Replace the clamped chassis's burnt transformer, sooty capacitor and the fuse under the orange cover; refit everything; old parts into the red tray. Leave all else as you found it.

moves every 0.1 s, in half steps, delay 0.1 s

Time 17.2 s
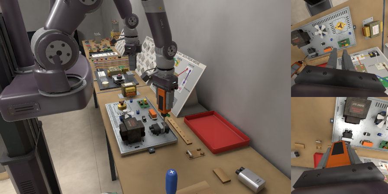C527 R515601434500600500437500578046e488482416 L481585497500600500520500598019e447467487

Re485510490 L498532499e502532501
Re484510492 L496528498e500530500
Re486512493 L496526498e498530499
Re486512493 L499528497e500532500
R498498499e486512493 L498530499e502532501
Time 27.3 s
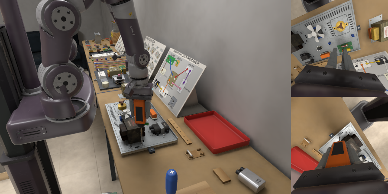C527 R490605421500600500402500519046e468484406 L480603497500600500520500598019e446486487

hold
R499512497
R499514497
R498514495
hold
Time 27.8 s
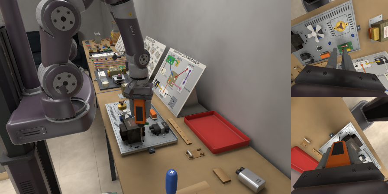C527 R490605421500600500402500519046e468484405 L480603497500600500520500598019e446486487

hold
R501514494
hold
hold
hold
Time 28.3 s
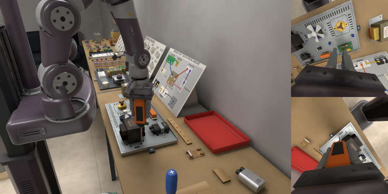C527 R491605420500600501402500519046e468484405 L480603497500600500520500598019e446486487

hold
hold
hold
hold
hold
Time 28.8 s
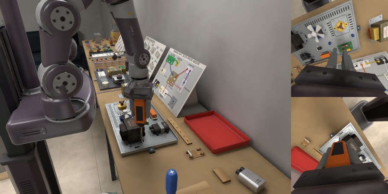C527 R491604420500600500402500519046e468483405 L480603497500600500520500598019e446486487

hold
hold
R498516495
hold
hold
